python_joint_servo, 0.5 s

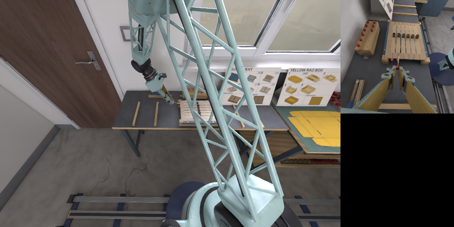R joints -29 43 104 -31 56 148, 687 206 100, -4 -51 -86, -99 10 -1, 11. Torso joints 13. Base. Head 0 50. Camera 57 210 707, 64 0 -77, 0 -100 0
arm.servo_j([-0.513, 0.743, 1.814, -0.536, 0.974, 2.579])
arm.gripper.move(0.011)
torso.move(0.013)
base.move(0.000, 0.000, 0.000)
head.move(0.000, 0.877)

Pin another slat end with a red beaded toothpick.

arm.servo_j([-0.634, 0.869, 1.799, -0.671, 1.109, 2.719])
arm.gripper.move(0.000)
